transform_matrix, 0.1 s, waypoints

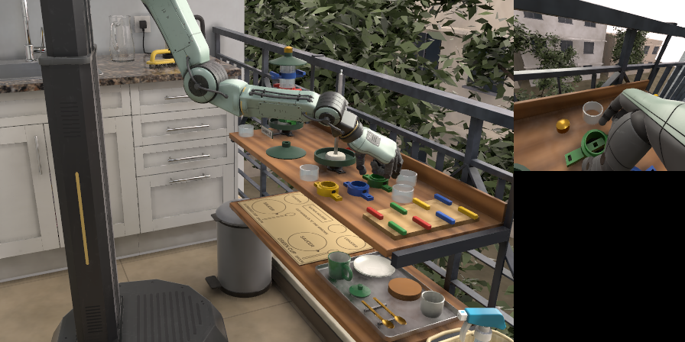R 691 -221 40, 23 39 -89, 86 -51 0, 43, tips 20 13 149, 20 99 150, 8 52 89, -13 48 79. Base. Camera 78 -1511 570, 19 91 -36, 98 -20 1
matrix: 0.458 0.858 0.233 0.691 0.764 -0.514 0.391 -0.221 0.455 -0.001 -0.891 0.040; gripper: 0.043; thumb: 0.020 0.013 0.149; index: 0.020 0.099 0.150; middle: 0.008 0.052 0.089; ring: -0.013 0.048 0.079
base: 0.000 0.000 0.000

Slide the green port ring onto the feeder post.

matrix: 0.459 0.857 0.235 0.691 0.764 -0.516 0.388 -0.221 0.454 0.002 -0.891 0.020; ring: -0.013 0.049 0.079
